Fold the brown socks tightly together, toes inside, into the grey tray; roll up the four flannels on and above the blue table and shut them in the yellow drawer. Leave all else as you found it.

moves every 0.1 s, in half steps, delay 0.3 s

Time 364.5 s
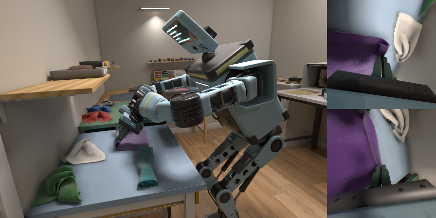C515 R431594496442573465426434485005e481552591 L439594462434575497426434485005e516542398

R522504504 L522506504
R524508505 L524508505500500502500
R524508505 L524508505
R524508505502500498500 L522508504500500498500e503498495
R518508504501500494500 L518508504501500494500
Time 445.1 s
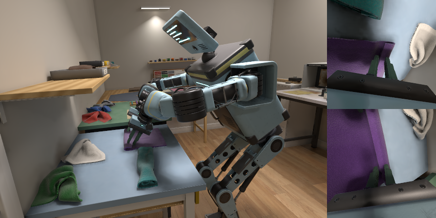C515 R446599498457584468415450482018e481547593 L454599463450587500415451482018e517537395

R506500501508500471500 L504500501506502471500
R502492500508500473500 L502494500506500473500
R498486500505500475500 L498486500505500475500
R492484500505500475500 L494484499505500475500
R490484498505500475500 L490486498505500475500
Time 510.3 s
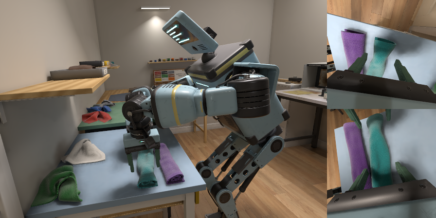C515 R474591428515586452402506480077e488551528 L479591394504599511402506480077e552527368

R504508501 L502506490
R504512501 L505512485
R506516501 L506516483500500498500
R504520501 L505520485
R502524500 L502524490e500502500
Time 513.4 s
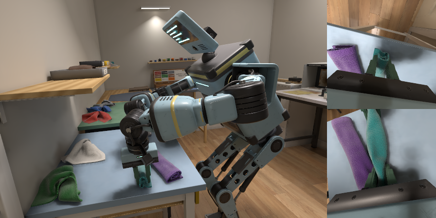C515 R472600427515586452402505480023e490555526 L477601389503599512402506480023e550531369

L498500498
hold
hold
hold
R496492501 L500488500498500502500
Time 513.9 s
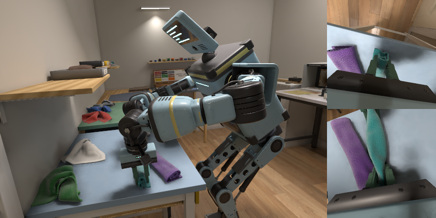C515 R471600427515586452402505479021e491554526 L477601389503599512402506480022e549531369

R496480501 L500474502
R495462503501502504500 L499458504499500504500
R496450507501500506500 L498448510499500506500
R494448517502500509500 L498446518496500507500e507478497
R492450527502500509500 L496448528498500508500e504476499
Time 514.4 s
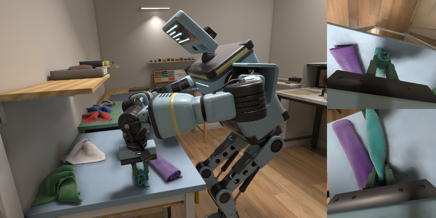C515 R470597427514587452402505480021e490553526 L476597389502599511402505480022e550530369

R495456536502500509500 L494456538498500508500e498482502
R495462542502500509500 L493462544498500508500e496486501
R494472550504500509500 L494472550498500508500e497488505
R495478554504500509500 L493480552498500510500e493490505
R497486556506502511500 L495488556498500510500e493490505
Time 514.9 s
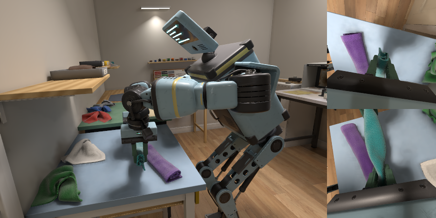C515 R468583435506588454402496480020e484547535 L475583397495599509402496480022e552524368

R497490556505502513500 L496492558500500510500
R496492558505502513500 L496492558500500512500
R496494558506500511500 L499494557498500512500
R497494556506500511500 L499494557498500510500
R499494557504502511500 L497494556498500510500
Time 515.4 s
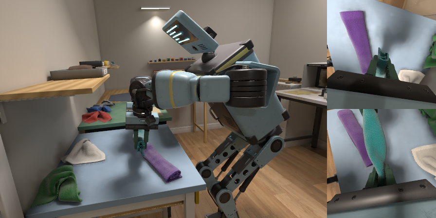C515 R467579451495591458403486481020e479545550 L474579412485599507403486480022e549522370

R498496559504502511500 L498496559498500510500
R498496559506502511500 L500496559498500510500e477492514
R500498557506500509500 L500496559500500510500e476488516
R500498557504500511500 L499498557500500510500
R500498557504502511500 L500500559498500510500
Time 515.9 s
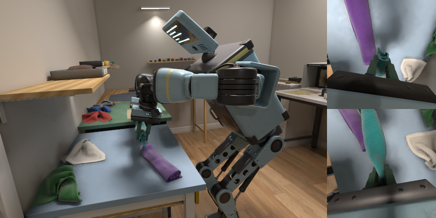C515 R466578467485591462405476481020e476543564 L474578428475597505405477480022e544520373

R500496557506502511500 L500498559498500510500
R500498557506502511500 L502498558498500510500
R502500558504502511500 L502500558498500512500
R502502558503502513500 L502502558497500514500e465488532
R502506558503502513500 L504504558497500514500
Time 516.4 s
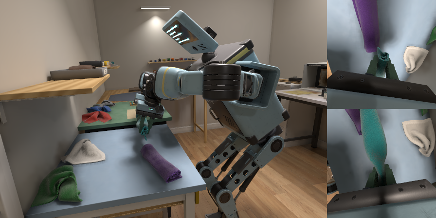C515 R466577481476591465407468481020e476542575 L474577443467594504407468481022e537519377

R504508558503502515500 L505506556498500512500
R505510554502502513500 L506510552498500512500
R504508542502502511500 L503510544498502510500
R502506531 L504506531498500508500
R501504515501500504500 L503504515
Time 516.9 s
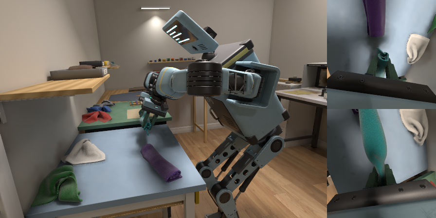C515 R467579498463587468412456482020e480543592 L475579460455589501412456482022e525517388

R501502504 L501502504
hold
hold
R500506500 L500506500
R500514500500500500503 L500514500
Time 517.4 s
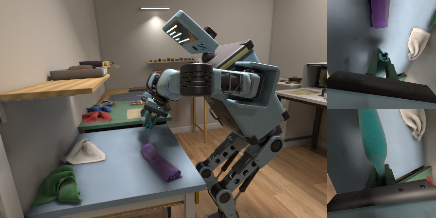C515 R468580502459586469414453482020e481543596 L475580464452588500414453482022e522518391

R500524500 L498524500
R498528500500500498500 L498528500502502500503
R498522500 L500522500
R500512500498498500506 L500512500500500498504
R500506502 L500506500
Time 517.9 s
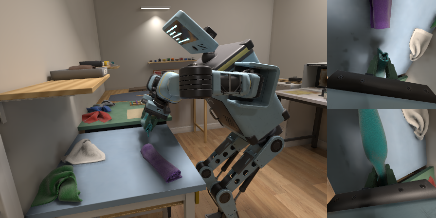C515 R468583502459586469414453482023e481545596 L475583464452588500414453482023e522520391

R500504502500500500503 L500504500500500500503
R500504500 L500502500
L502502500
hold
hold
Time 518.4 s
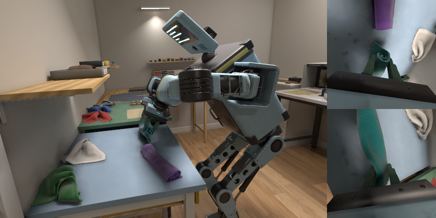C515 R468586503460586468413453482032e482547597 L475586464452588501413453482033e522522391

hold
R500500498500500500503 L498500500500500500503
hold
R500500500 L500500500
L502500500500500500497
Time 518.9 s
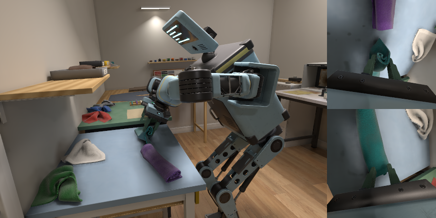C515 R468586502460586469413453482033e482547597 L475587464452588501413453482033e522522391

hold
L500500500
hold
hold
hold
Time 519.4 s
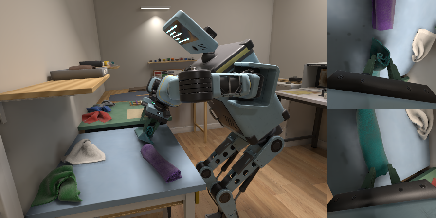C515 R468586502460586469413453482035e482547596 L475587464452588501413453482033e522522391

hold
R506504501501500494500 L500500500501500496497
R512510500502500488497 L500502500501500494490
R516516499504500482500 L500504500502500490500
R520522500505500476500 L500506500503500484496e500492500
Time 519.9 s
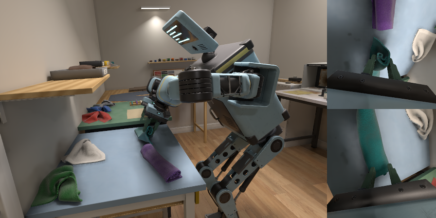C515 R468586502461586469413454482035e482547596 L475587464453588501413454482032e522522391

R518524502505500476500 L500508500504500480500
R514526501505500476500 L500508500505500476493
R510530500504500478500 L502510500505500475500
R506528499504500480500 L500508500505500476500
R504528501503500486500 L500508500504500482500
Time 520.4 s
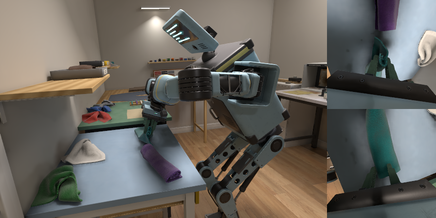C515 R473592503478593472406472480032e482548595 L475588464465594503408467481018e521521391

R502526500502500492500 L500506500502500488500
R502516500 L500502500501500494500
R500504500
R500500500
R500502500
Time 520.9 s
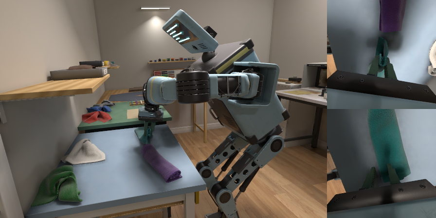C515 R474599503490596475403485480032e482552594 L475590464482598507403483480016e520523392

R498506500500500498500
R496510499
hold
hold
hold
hold
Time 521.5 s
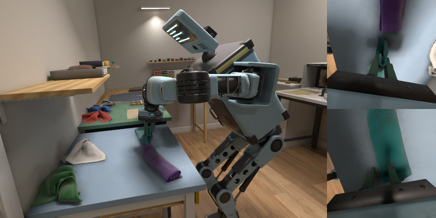C515 R473600503491596475403486480032e482553593 L475590464482598507403484480016e520523392

R500502500
hold
R500504500
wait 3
R500502500500500500496
R498504500
R498504500500500498495
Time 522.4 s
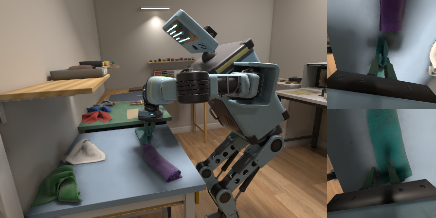C515 R473601502491596475403486480032e482553594 L475590464482598507403483480016e520523392

R498502500
R498502500500500500492
hold
R498504500500500500497
hold
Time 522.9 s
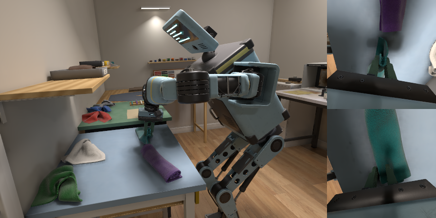C515 R473601502491596475403486480017e482553593 L475590464482598507403483480016e520523392

R496502497500500498495
hold
R496504499500500500496
hold
R496502499
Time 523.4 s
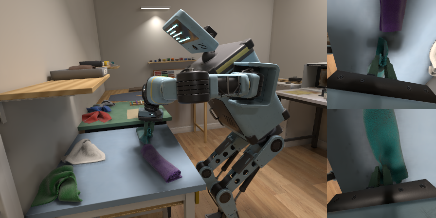C515 R472601502491596475403486480010e482553593 L475590464482598507403483480016e520523392

hold
R496504499
R496504501
hold
R498502500
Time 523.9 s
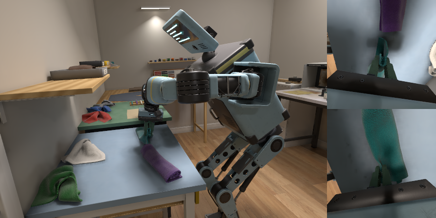C515 R472600502491596475403486480007e482553593 L475590464482598507403483480016e520523392

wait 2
R498496500501500496500 L500500500501500496500
R496486499501500494500 L500498500502500490500
R492474498502500490490 L498498500503500484500
R488466498503500486500 L496498499504500480500
R484466497503500484500 L492500498504500478500
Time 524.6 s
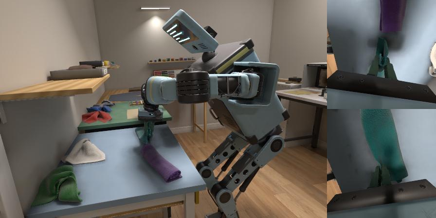C515 R471600502493597475403487480006e482552593 L475590464484598507403486480016e520523392

R479470494504500482500 L490500498505500476500
R475474495504500482500 L488502498505500476500
R473478494504500482500 L486502497505500476500
R469484494504500482500 L484504497505500476500
R467488493504500480500 L482504496505500476500
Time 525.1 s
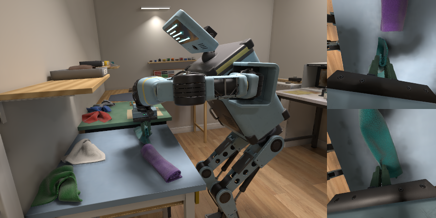C515 R466591501507597478402503480004e479548588 L473590464506599512402508480016e517526396

R467496493504500480500 L482508496505500476500
R467502493504500480500 L482510496505500476500
R467508493504500480500 L482512496505500476500
R467512493504500480500 L482514496505498476500
R469516494506500481500 L484516497505498476500e481516541
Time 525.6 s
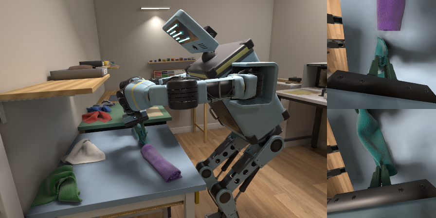C515 R458588499523596482404519480004e478546580 L469591463526595516406528481016e513530402

R471518494506500481500 L487518495504500478500
R475522495504502480500 L488516498504500480500
R478526496504502482500 L490516498504500480500
R484526497502500488500 L492514498503500484500
R490520500502500492500 L494510499500500490500
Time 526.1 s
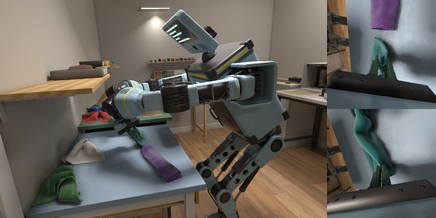C515 R449592497540590486409538481004e477546566 L465595462545587520415549482016e507535413

R496510501
R500502500500500498500
R500500500 L500500500500500500500
hold
hold
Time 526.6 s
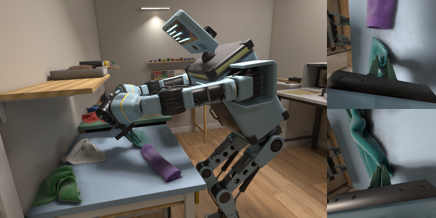C515 R446597497548587487413545482004e478546555 L463597462554581522420557483016e505539422

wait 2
R500500500500500500508 L500500498500500500505
R498500500500500502510 L498500498500500500513
R498498500499500504505 L494500499500500502500
R498498500499500504500 L490502498500500502508
R498498500499500504506 L488500498499500504500
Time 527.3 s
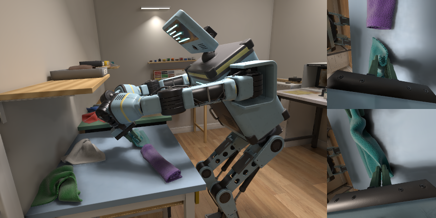C515 R446597497548587487413545482005e478546555 L463597461554581522420557483021e505540422

R498496500499500506513 L486500497498502508509
R498492500498500508500 L480494496498500510500
R498490500498500508506 L478490496498500512505
R498488500498500510500 L482484496497500516500
R500482500497500514500 L489480496496500518500
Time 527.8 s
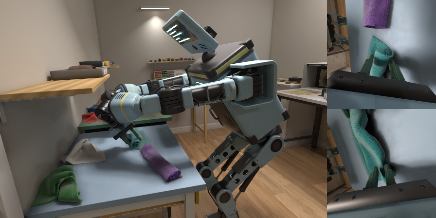C515 R446596497543589486411541482024e477546559 L460597461550584521417554483046e504539424

R506474501497500516500 L498472500496500520500
R512472502497500516500 L504466503496500522497e518462451
R518474504497500516500 L509466506495500524500e521462449
R524478505496500518500 L517472508495500524494e522466451
R529488506496500518500 L525486509496500522500e524474454
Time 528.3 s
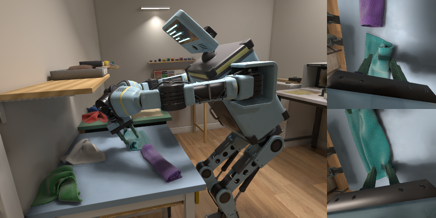C515 R446592497534593484407531481029e477545565 L457593460538591518411541482051e506534418

R533496507497500516500 L531496510496500522495
R535502507497500514500 L536504514498500520500
R533500507498500512500 L536500514498500518496
R533502507498500512500 L536504514497500516500
R533506507498500512500 L534508513497500516500
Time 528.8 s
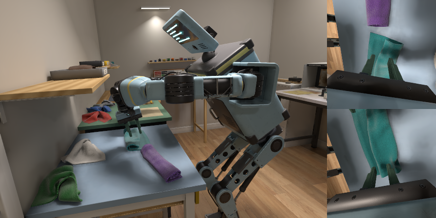C515 R453588498519596481403515480029e477544577 L462587462517598514404520480037e511526405

R531516506498498510500 L530516512498500512500
R527524506498498508500 L527524510498500510500
R520524504499500504500 L519524506499500506500
R512518502500500502500 L511516504499500504500e503496496
R506510501500500502500 L506510501e500498500
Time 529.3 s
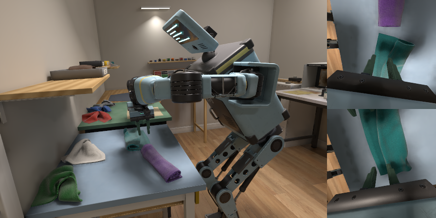C515 R462589500507597479402503479029e479546586 L472589466502599511402504480033e516524398

hold
hold
hold
R500504498 L501504496
R501508496 L504508491
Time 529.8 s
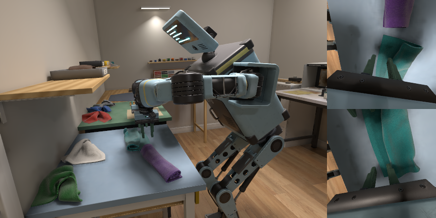C515 R465593501505598478402500479029e479548588 L475593467498599510402500480033e516525397

R503516495 L506514483
R504520493 L508520481500500502500
R501526494 L507526487
R500528498 L503528495
R500524500e503504505 L500524498
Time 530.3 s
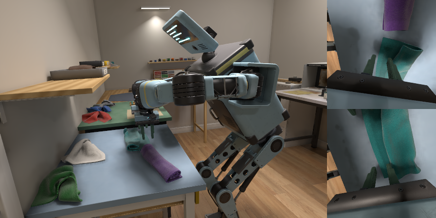C515 R466595500505598478402500479029e480550587 L475595464498599510402500480033e518526394

R498514500 L500516500
R498506500
hold
L500500500
hold
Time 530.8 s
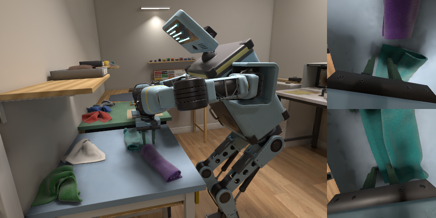C515 R465601499505598478402500479029e480551587 L476601463498599510402500480033e518529394

hold
R500502500 L500502500
R500504500
L500504500
R500504498 L500504500
L500504500
R502504500 L500504500500500500497
hold
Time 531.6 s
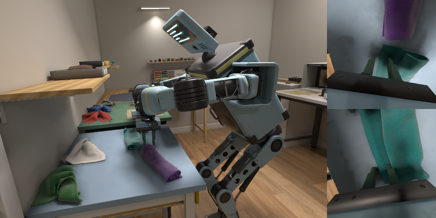C515 R465601499505597478402500479029e480551587 L476602463497599510402500480033e518529394

R500504500498500500497 L500504500500500498496
hold
R498504500500500498495 L498502500500500500493
hold
R498504500500500500493 L496504499500500498497
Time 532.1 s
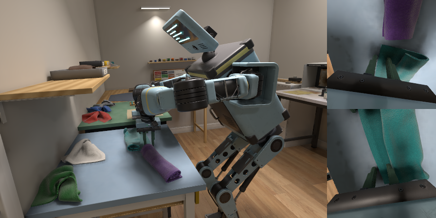C515 R465601499504597478402499480027e480552587 L476602463497599510402499480026e518529394

R496504499500500500500
R496504499500500498497 L496504499500500500495
R496504499
R496504499500500500496 L498504500500500500497
R496504499 L496502499
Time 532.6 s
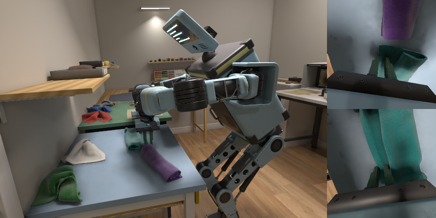C515 R465601499504597478402500479013e480551586 L475602463498599510402500480012e518530394

R496504499500500500497 L496504499500500498497
R496504499 L496504499
R496504499 L496504499
R496504501 L496504499
R494504501 L496502499
